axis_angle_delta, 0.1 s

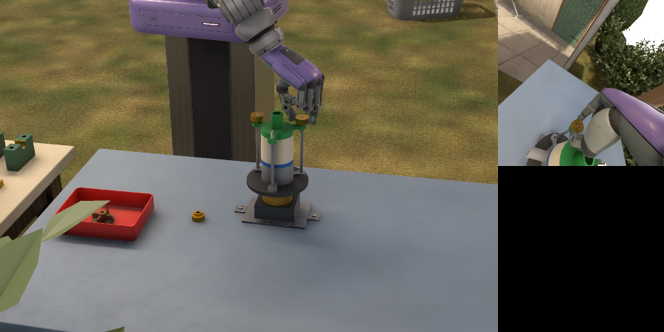R 535 442 1001, 0 -1 -100, 10 99 -1, 7, tips 16 30 122, 15 68 123, 6 36 86, -8 31 78, -18 32 70. Base. Camera 1735 777 1561, -83 -30 -47, -33 94 -2

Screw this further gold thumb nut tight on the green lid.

position: 0.1 0.0 0.0; rotation: 0.03 0.08 1.00 5.1; gripper: 0.0; thumb: 0.0 1.1 -0.4; index: 0.2 -0.7 -0.2; middle: 0.0 -0.1 -0.3; ring: 0.0 -0.1 -0.3; little: 0.1 -0.1 -0.2
base: 0.0 0.0 0.0
